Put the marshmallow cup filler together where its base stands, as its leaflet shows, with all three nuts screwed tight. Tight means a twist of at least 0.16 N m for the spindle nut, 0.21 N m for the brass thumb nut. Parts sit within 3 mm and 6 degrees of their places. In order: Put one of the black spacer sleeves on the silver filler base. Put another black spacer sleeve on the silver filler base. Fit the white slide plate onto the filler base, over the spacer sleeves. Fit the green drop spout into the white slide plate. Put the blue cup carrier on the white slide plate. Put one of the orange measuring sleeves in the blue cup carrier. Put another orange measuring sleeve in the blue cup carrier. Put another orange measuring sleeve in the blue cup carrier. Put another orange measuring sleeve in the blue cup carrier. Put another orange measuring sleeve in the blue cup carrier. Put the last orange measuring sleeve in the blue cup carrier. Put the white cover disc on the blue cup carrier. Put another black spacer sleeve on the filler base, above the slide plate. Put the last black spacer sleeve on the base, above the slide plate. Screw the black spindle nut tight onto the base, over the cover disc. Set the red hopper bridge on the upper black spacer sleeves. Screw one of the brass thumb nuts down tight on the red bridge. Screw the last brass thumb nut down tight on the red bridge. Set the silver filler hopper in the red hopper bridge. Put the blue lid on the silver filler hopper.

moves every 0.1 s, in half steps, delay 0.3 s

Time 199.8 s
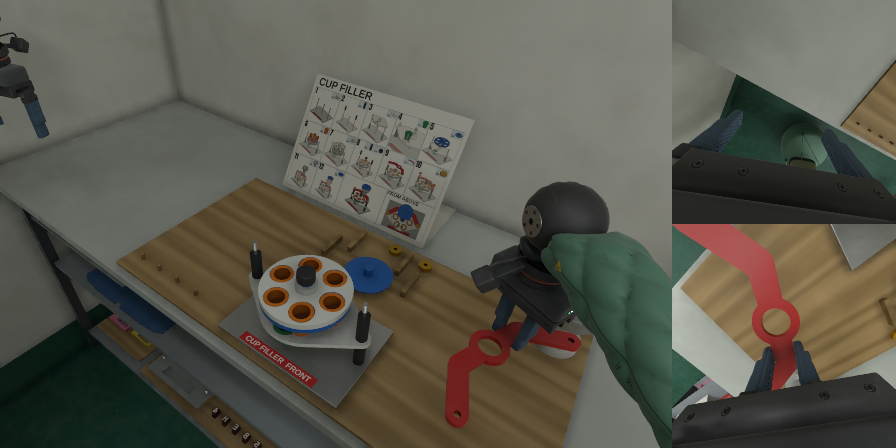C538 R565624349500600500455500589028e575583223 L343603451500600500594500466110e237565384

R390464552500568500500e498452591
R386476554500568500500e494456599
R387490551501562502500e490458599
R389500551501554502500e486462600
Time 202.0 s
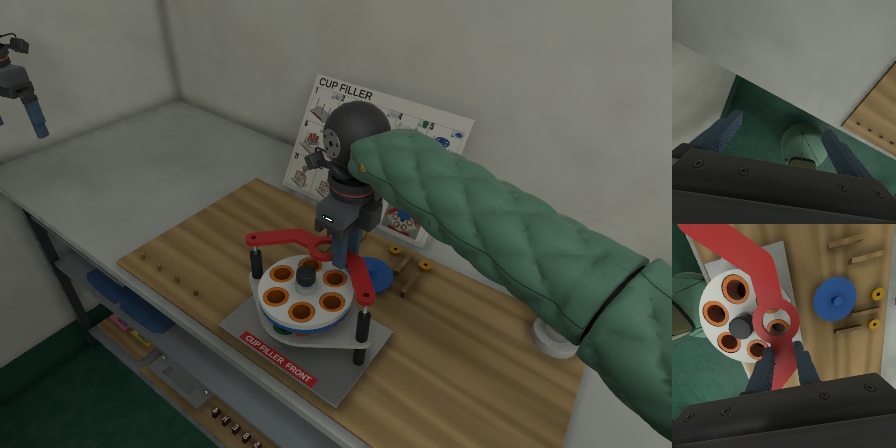C538 R508617377499600501558500581028e572564267 L343604451500600500594500466110e237565383

hold
R499496498
hold
hold
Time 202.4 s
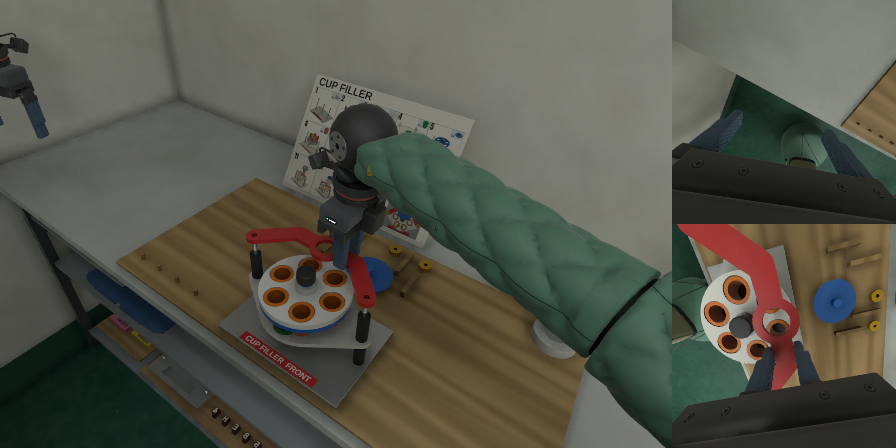C538 R508617377496600503559500581028e573565265 L343603451500600500594500466110e237565383

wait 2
R499502498
R499506498
R499506498
R499504498
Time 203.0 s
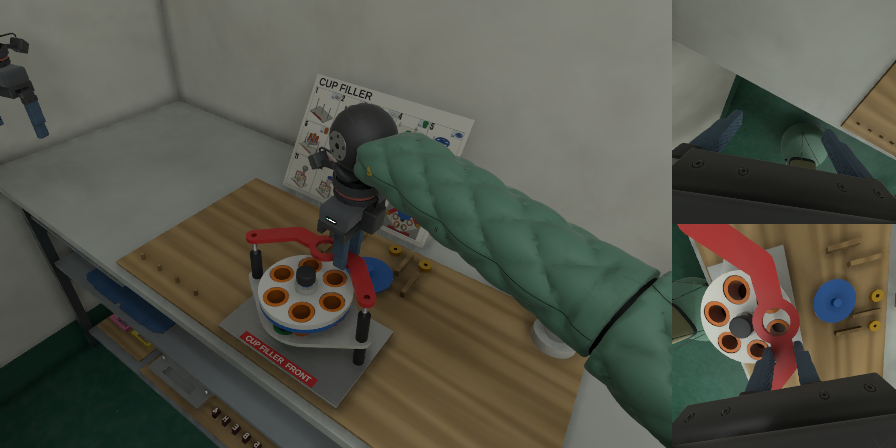C538 R508617377496600503559500581028e573565265 L343603451500600500594500466110e237565383

R499506496
R499510496
R499518498
R499524498
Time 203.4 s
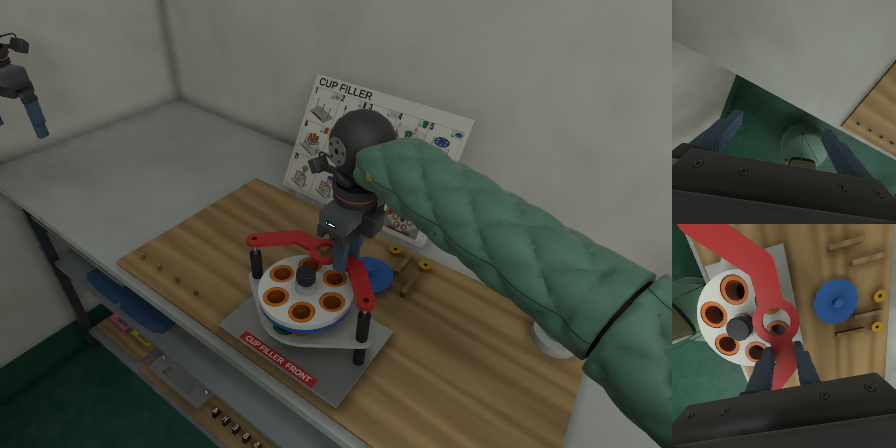C538 R508619377496600503559500581028e573566265 L343604451500600500594500466110e237565383

R499520498
R501510497
hold
hold
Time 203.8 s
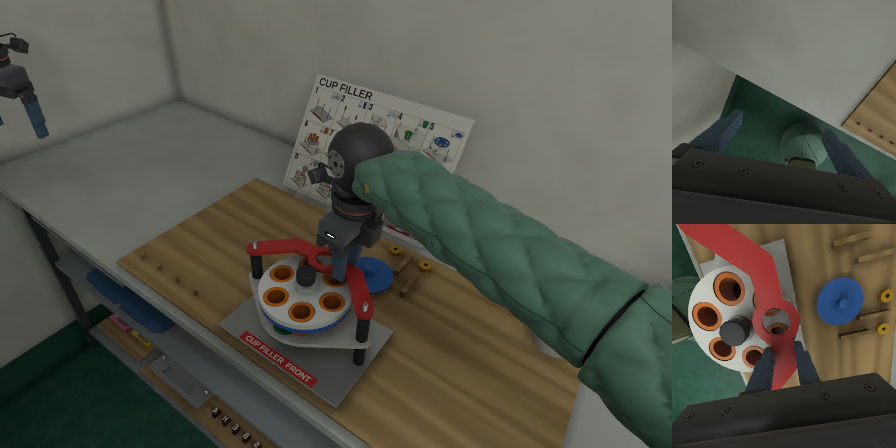C538 R508624376496600503559500581028e573568265 L343604451500600500594500466110e237565383

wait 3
R501498497
hold
hold
R501500497500500500510
hold
hold
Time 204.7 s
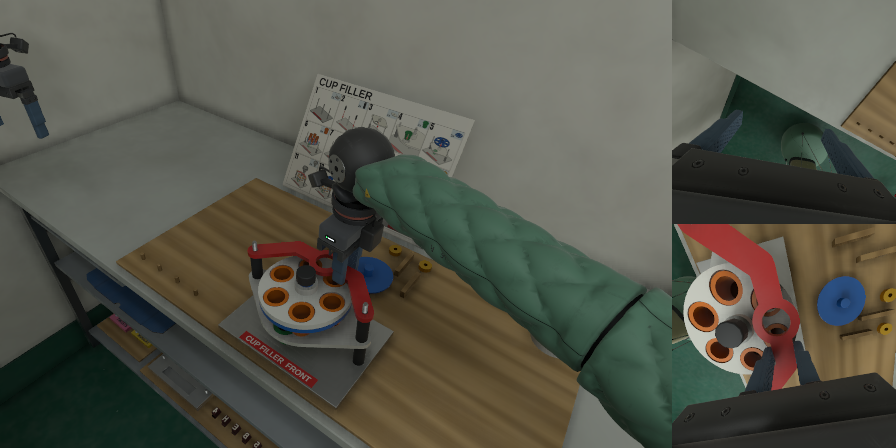C538 R508625376495600503559500581028e574568265 L343604451500600500594500466110e237565383

R501498497
R499490498
R501476497
R507470508
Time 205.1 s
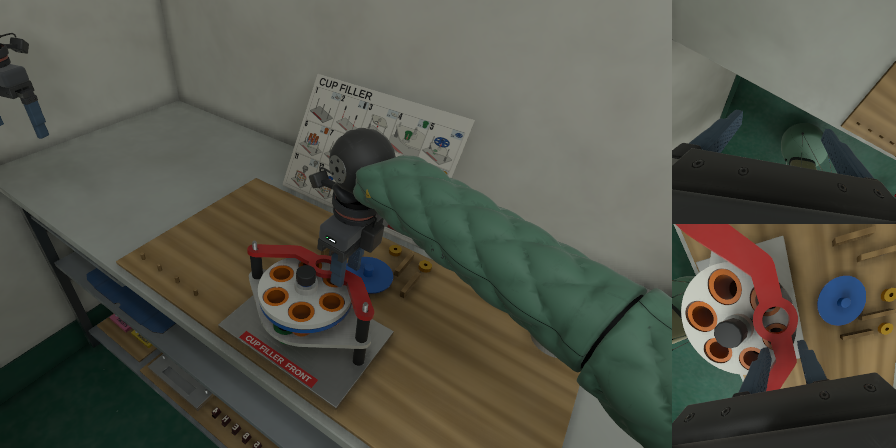C538 R508625376495600503559500581038e574569265 L343604451500600500594500466110e237565383

R518470523e493484524
R528486545499498498500e490484540
R543506569e488492556
R550528583499496498500
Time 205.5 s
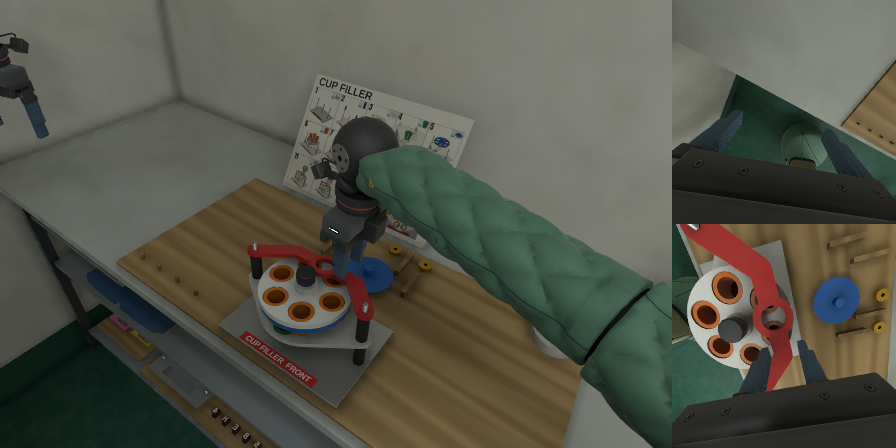C538 R509621378495600503559500581038e573568265 L343603450500600500594500466110e237565383

R555540590499494498500
R554548586499494496503
R556554586499496496500e479514582
R552558583500496496500e476514581
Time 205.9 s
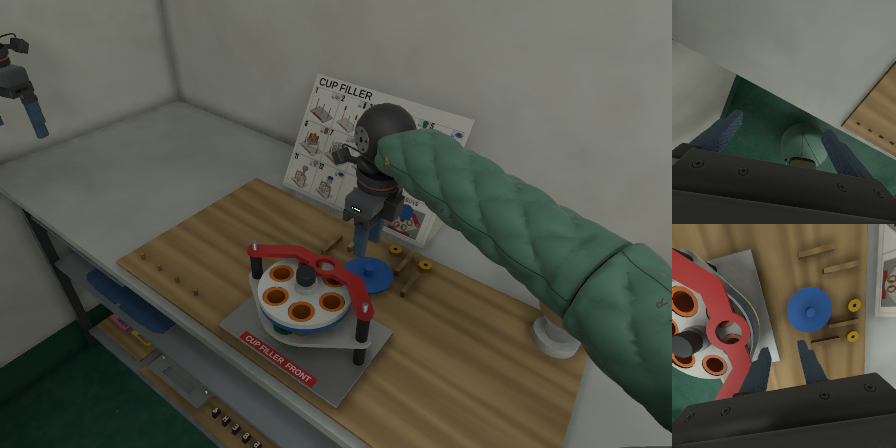C538 R519624394496600502557501582038e571566274 L343604451500600500594500466110e237566383

R550562581500494496500e473522584
R546564577
R542566567501498497500
R532554548501498497500
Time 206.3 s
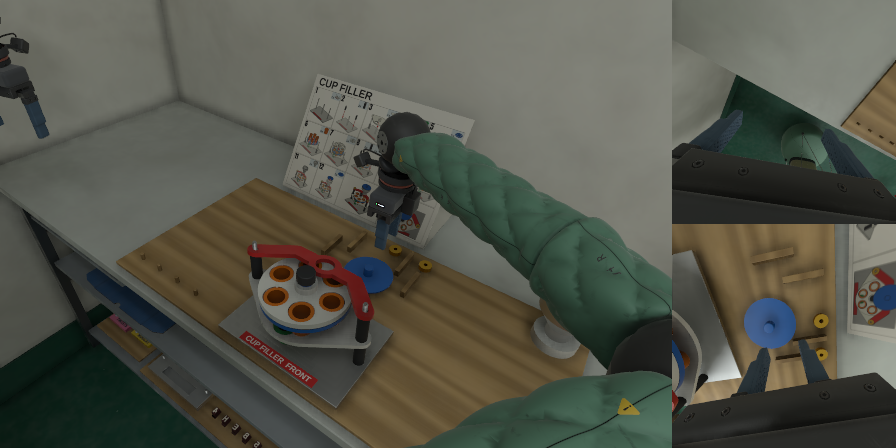C538 R531637413498600500554501584041e568568289 L343604451500600500594500466110e237565383

R517540528
R506520509
R503506501
hold
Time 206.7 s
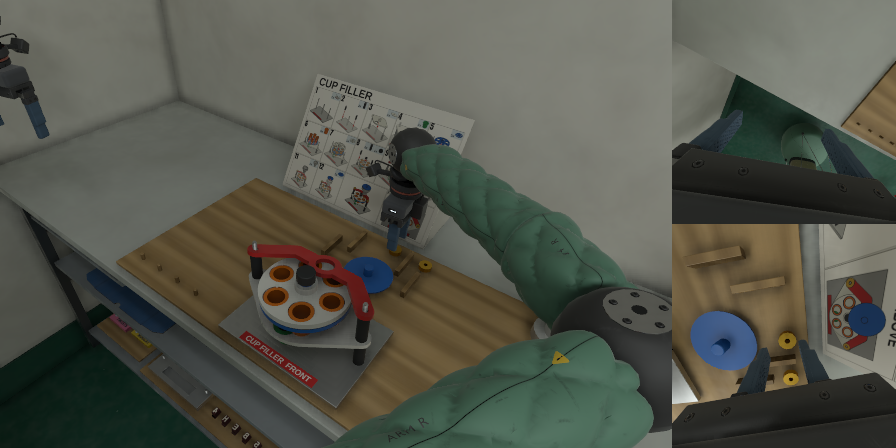C538 R538649425499600499552501585041e563574302 L343604451500600500594500466110e237566383

hold
hold
R499512496
R498524494502502499500
R499526496
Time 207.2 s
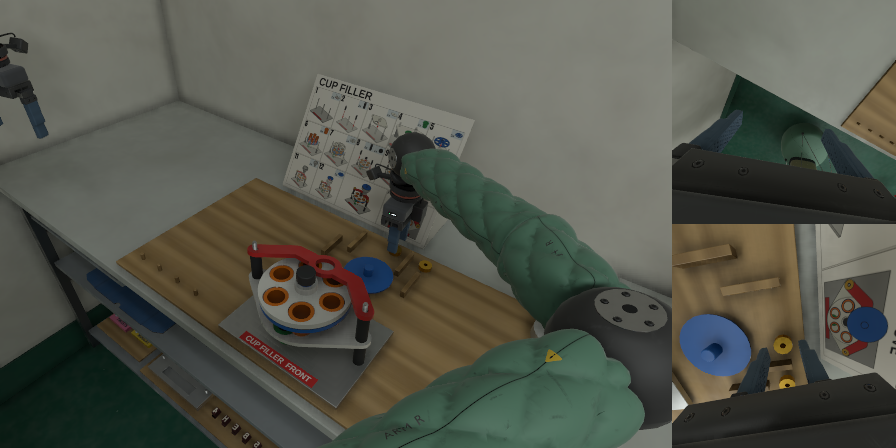C538 R539652427500600500552500585041e563576303 L343603451500600500594500466110e237566383

R501518497
hold
hold
R499496498500500500478
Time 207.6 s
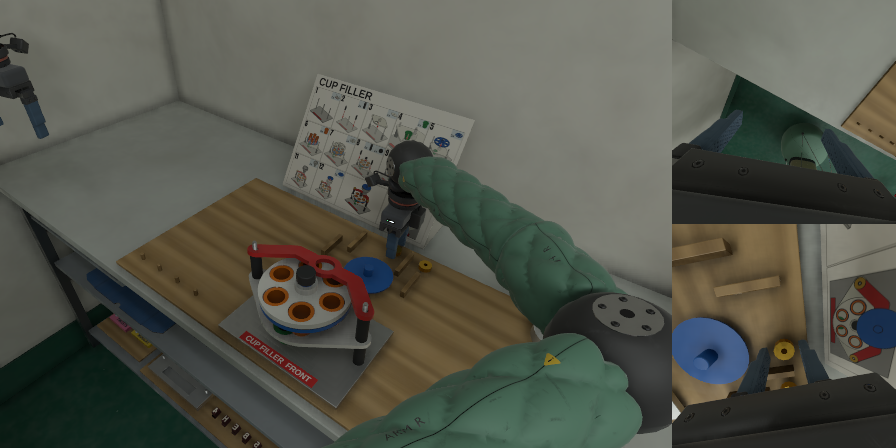C538 R538656426500600500553500585041e563577303 L343604451500600500594500466110e237566383

hold
hold
hold
hold
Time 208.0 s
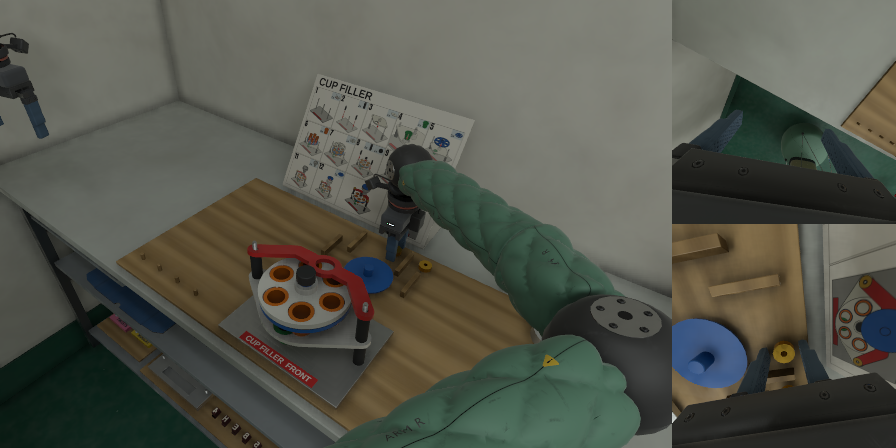C538 R539657426500600500553500585041e563578303 L343604451500600500594500466110e237566383

hold
R499486496
R498472490e496490506
R492454469500492500500e504480488
R482440445500478500500
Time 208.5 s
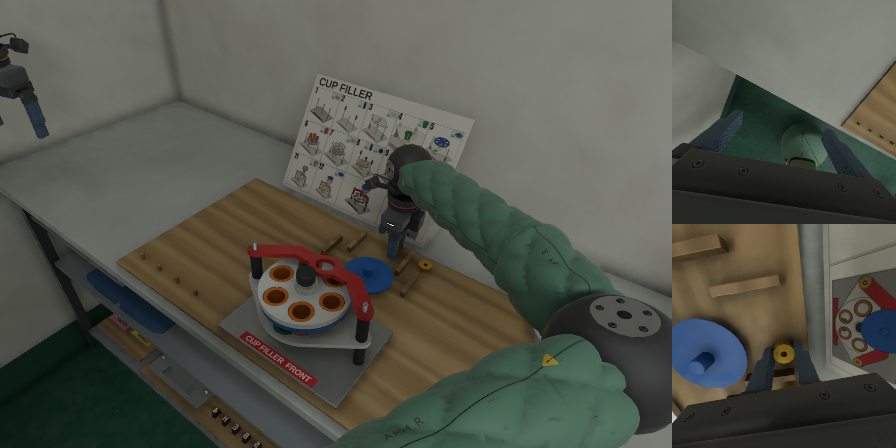C538 R538657426500600500553500585027e563578303 L343604451500600500594500466110e237566383

R473434422500452500500
R471434410500430500500
R470436404498418501500
R468438403498414501500e518490437
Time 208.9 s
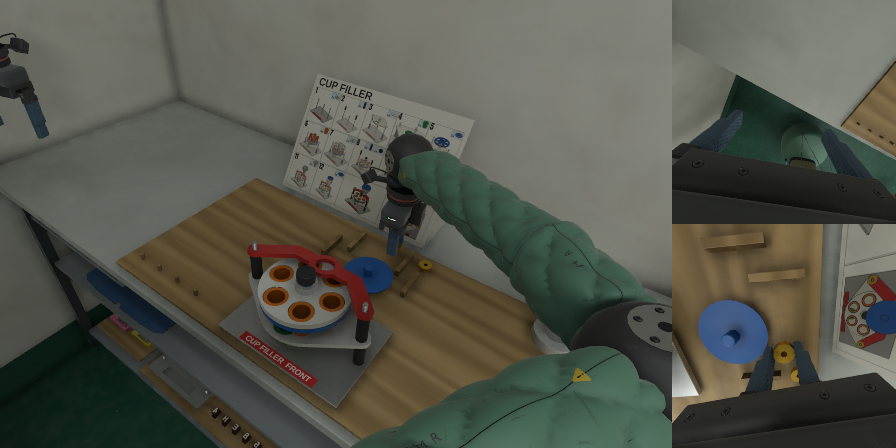C538 R536647418501600501542499591027e565573297 L343604451500600500594500466110e237565383

R469442405498414501500e514488438
R468444403498412501500e514494437
R467446401498412501500e514504437
R466444399498412501500e512504437
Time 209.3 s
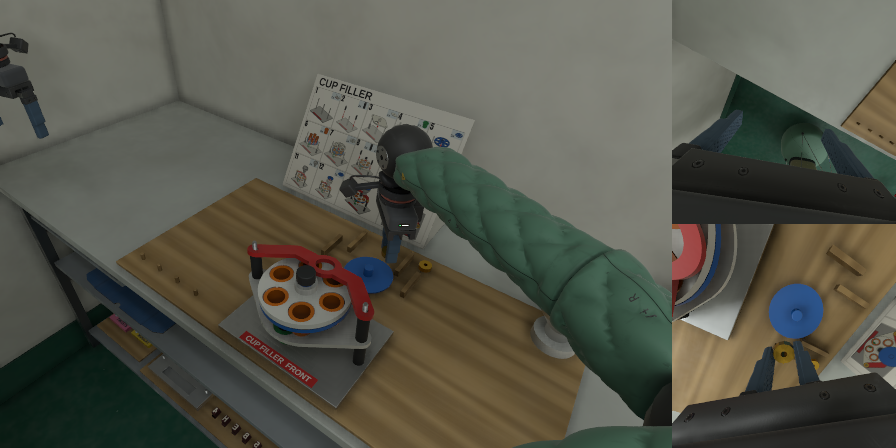C538 R529634398501600501482499598027e571571280 L343603451500600500594500466110e237565383

R466450397498416501500e509502436
R466454397498424501500
R469464407498448501500
R473474422498472501500
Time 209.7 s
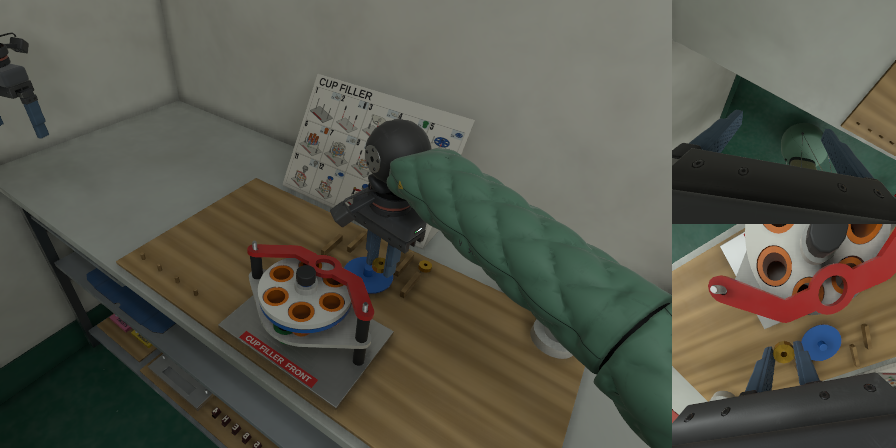C538 R522622377500600501425499566027e574570263 L343603451500600500594500466110e237566383

R483492446498488501500
R490502470
R495504487
hold
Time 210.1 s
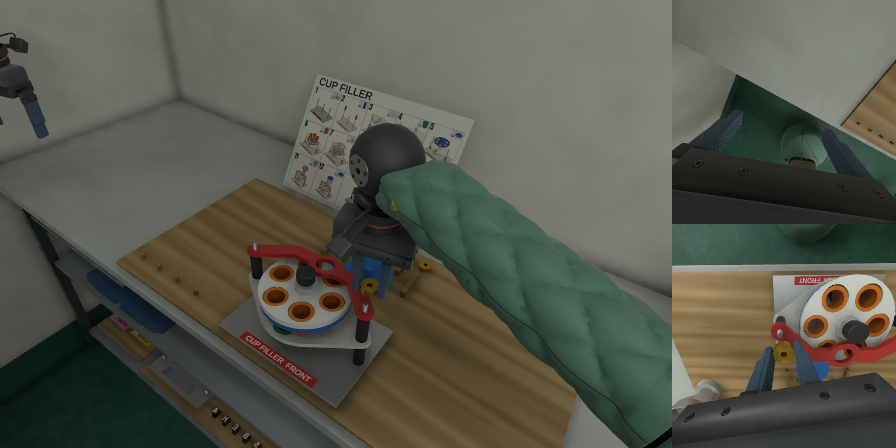C538 R516616358500600501408499538027e576573248 L343603450500600500594500466110e237566383

hold
hold
hold
hold
hold
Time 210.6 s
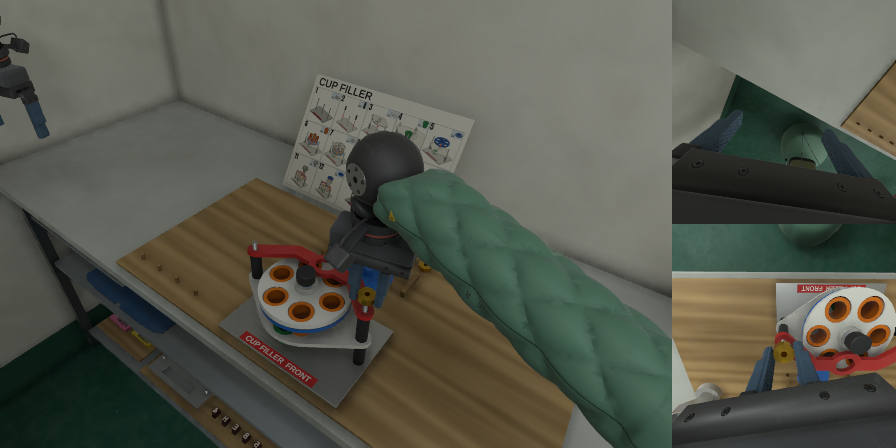C538 R515617356499600500407499538027e576574245 L343604451500600500594500466110e237566384

R499498498
hold
R499500498
R499502498499500498500
R499506496
R499506498
R499506498
R499506498
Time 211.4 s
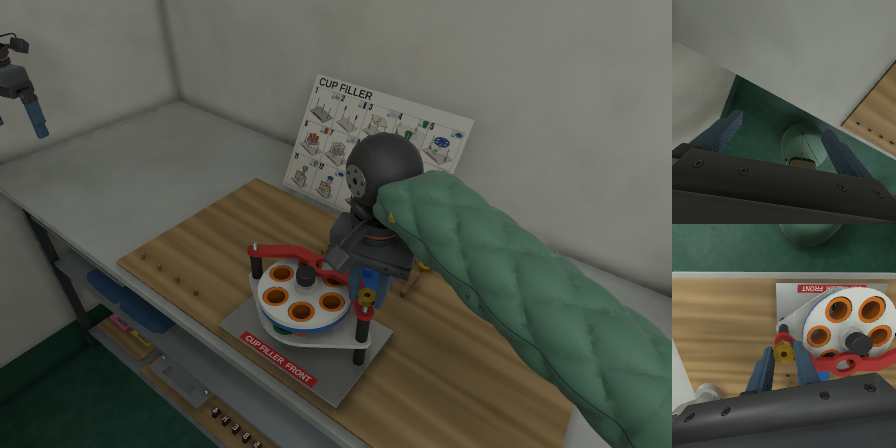C538 R515617356500600500407500538027e576574245 L343603451500600500594500466110e237566383

R499508498
R499508498
R499508498
R499506498e499494509
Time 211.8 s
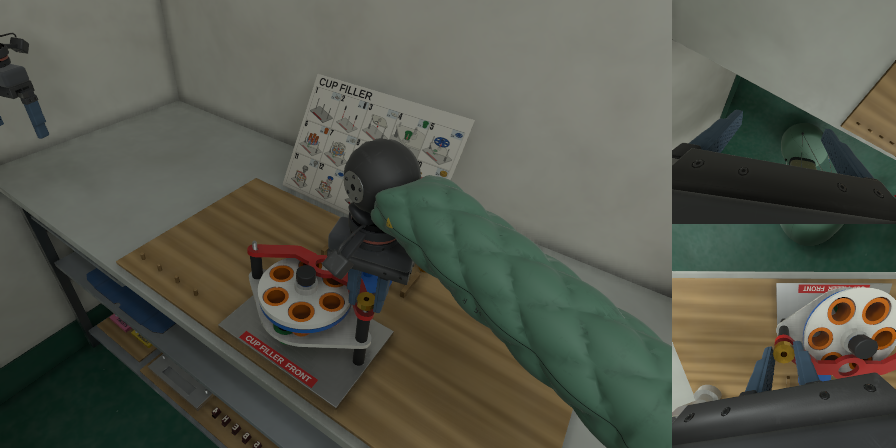C538 R515620356500600500407500538027e576575245 L343603451500600500594500466110e237566383

hold
R499500498
hold
hold
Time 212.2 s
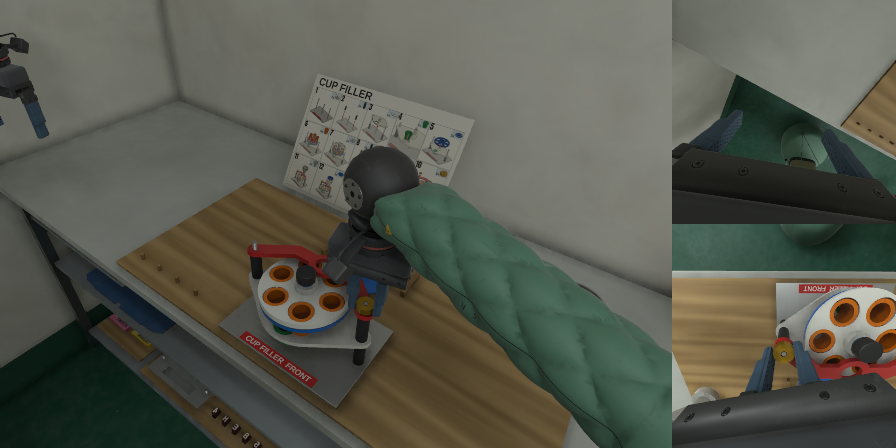C538 R515622356500600500407500538027e576575245 L343603451500600500594500466110e237566384

R499500498500526500500
R499500498500554500500
R499500498500580500500
R499500498500600500500e498492512
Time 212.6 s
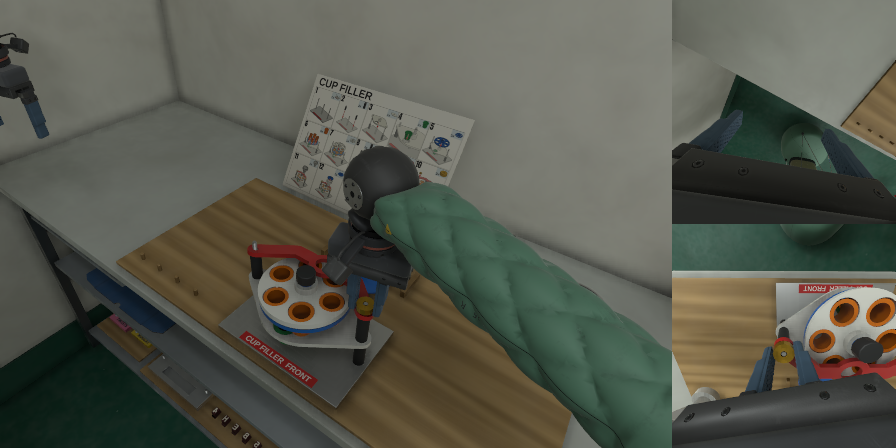C538 R515622356500600500408500540027e576574245 L343604451500600500594500466110e237566384

R499500498500610500500
R499500498500614500500
R497500499500612500500e500496511
R497500499500610500500
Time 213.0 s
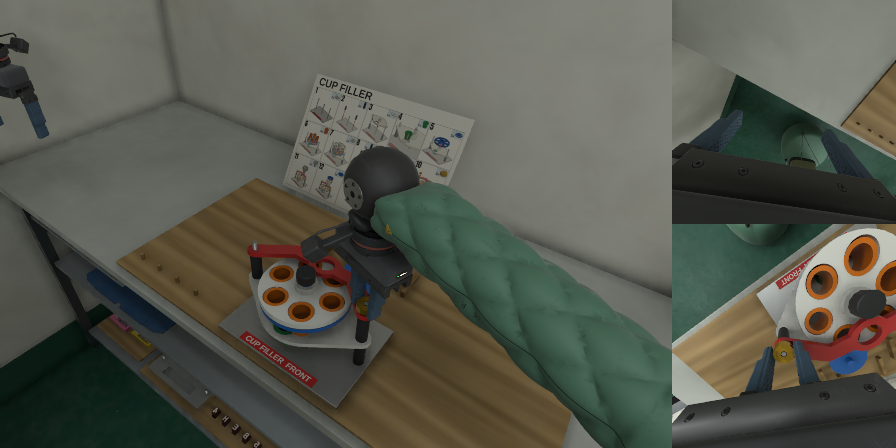C538 R515622356500600500442500581027e576574245 L343603451500600500594500466110e237566384

R497500499501610502500e498492507
R498500501501612502500
R498500501500612500500
R498500501500610500500e500496511
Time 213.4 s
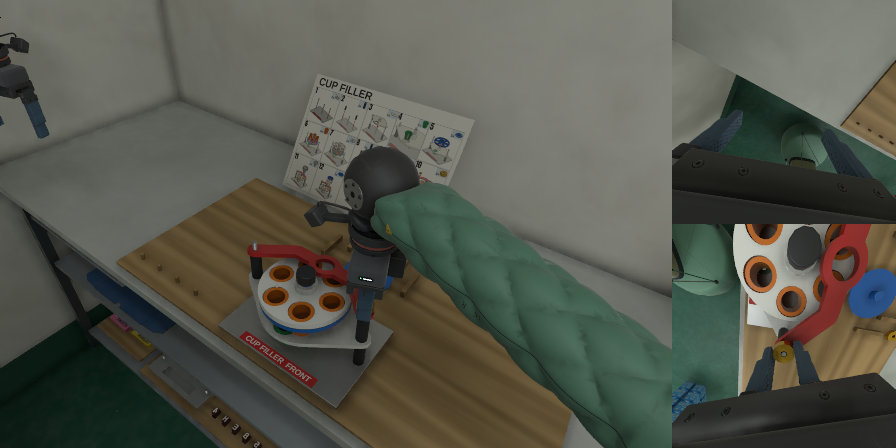C538 R515622356500600500532500595027e576573245 L343603451500600500594500466110e237565384

R498500501500612500500
R498500501500612500500e499492509
R498500501502612499500
R500500500502612499500
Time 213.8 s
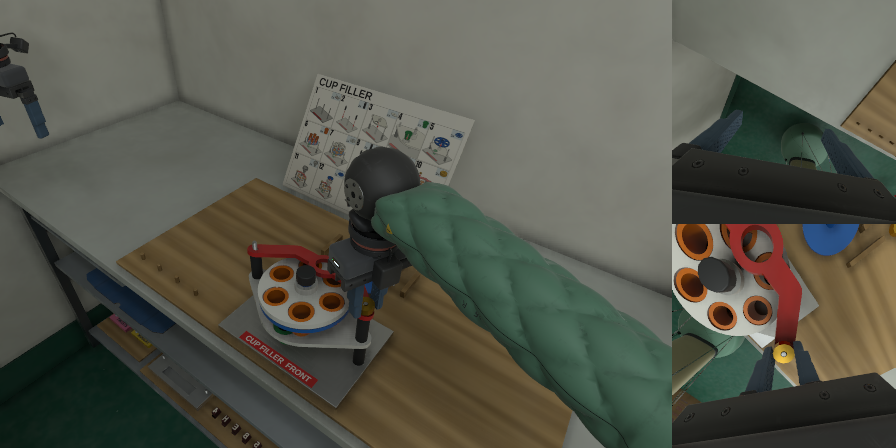C538 R515622355500600500587500549027e576573245 L343603450500600500594500466110e237566384

R500500500500610500500e499492509
R500500500500612500500
R500500500502612499500
R500500500502610499500e498494512
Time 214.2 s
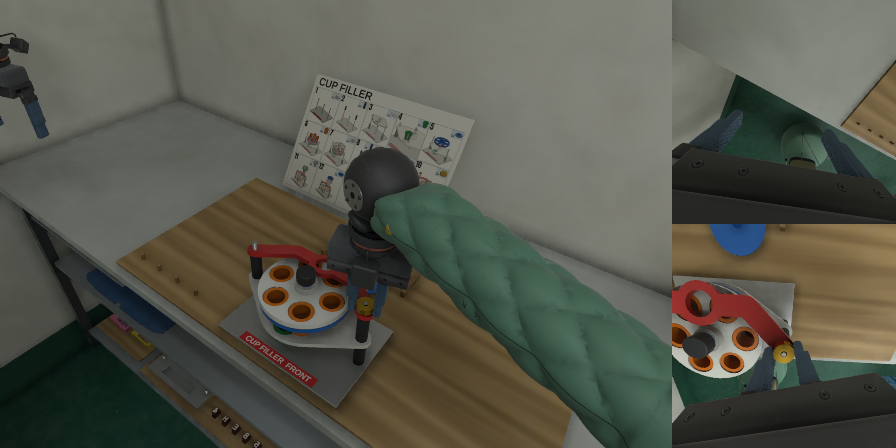C538 R515622355500600500591500458027e576572245 L343603451500600500594500466110e237566384

R500500500500610500500
R500500500500612500500e498490512
R500500500500614500500
R500500500500606500500
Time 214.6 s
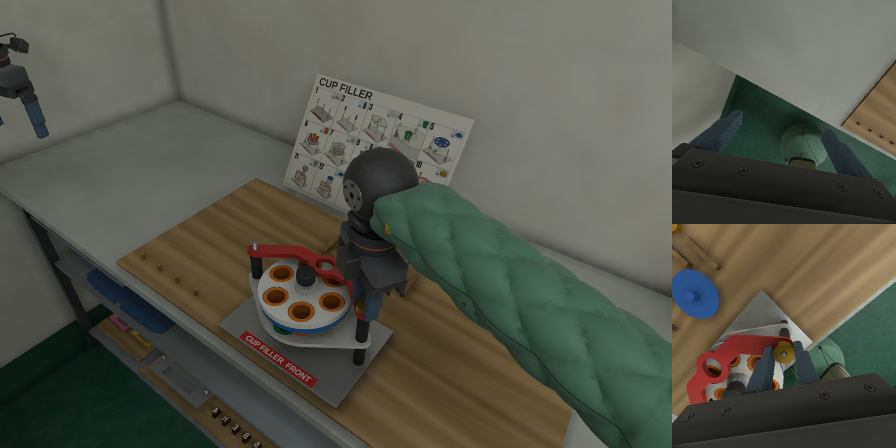C538 R515622356500600500530500405027e575571245 L343603451500600500594500466110e237565384

R500500500500592500500e498490512
R500500500500568500510
R500500500500536500508
R500500500500506500500
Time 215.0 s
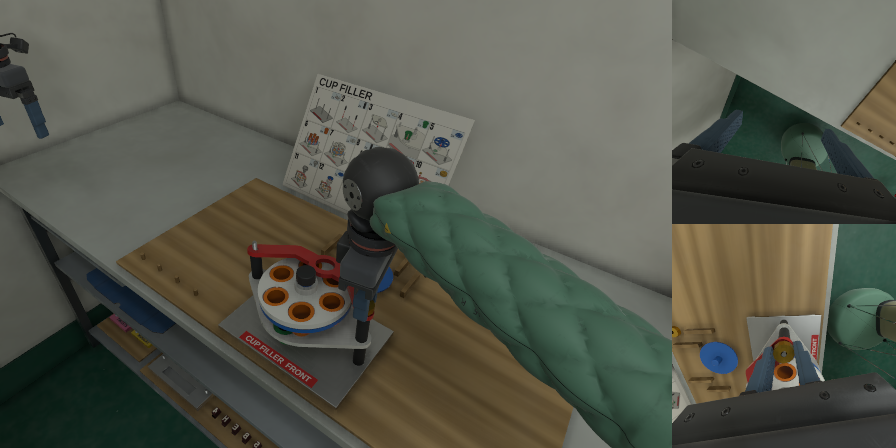C538 R515622356500600500451500413027e575570245 L343604451500600500594500466110e237566384

R499498498500474500500
R499496496502446499500
R499498496502422499500
R499496498500402500500e500498511
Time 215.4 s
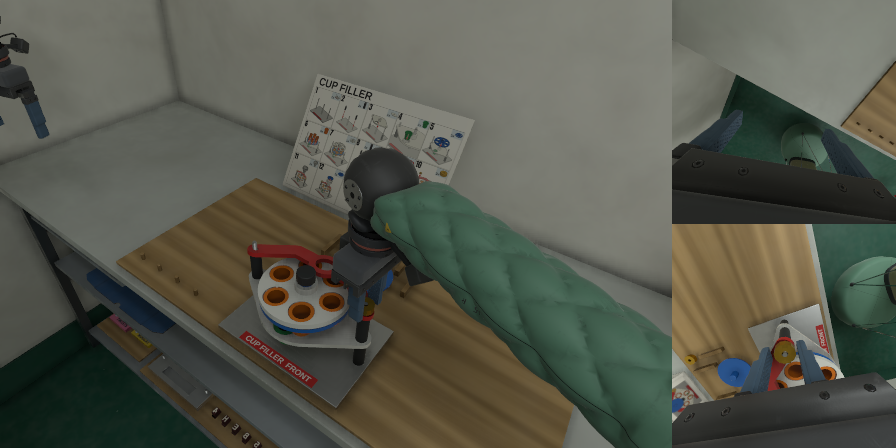C538 R515622356500600500434500425035e575569245 L343604451500600500594500466110e237566384

R499498498500396500500
R499498498500392500500
R499498498500394500500e500500511
R499496498500390500500
